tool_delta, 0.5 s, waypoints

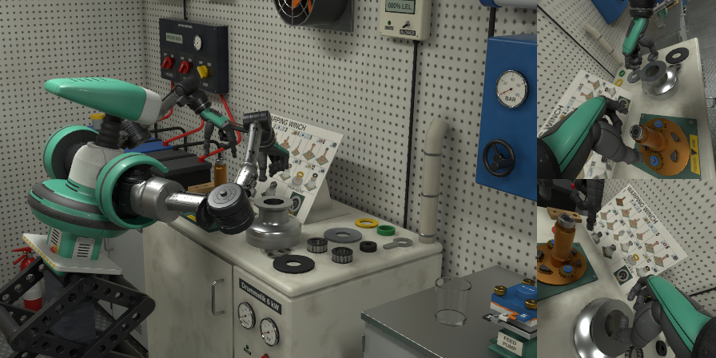R 3 612 2018, 1 100 0, 42 0 91, 17, tips 17 24 106, 17 70 107, 6 43 74, -10 40 66, -22 39 59. L -146 573 2187, 1 100 -1, -96 2 27, 53, tips 15 -3 126, 20 -94 127, 5 -48 99, -10 -41 66, -21 -39 60. Base. Camera 1595, 0 29 96, 100 0 0

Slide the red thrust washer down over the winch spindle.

R500500500t500500500i500500500m500500500r500500500l500500500 L499501503500502500513t500508498i495491497m501504475l500500500 B500500500
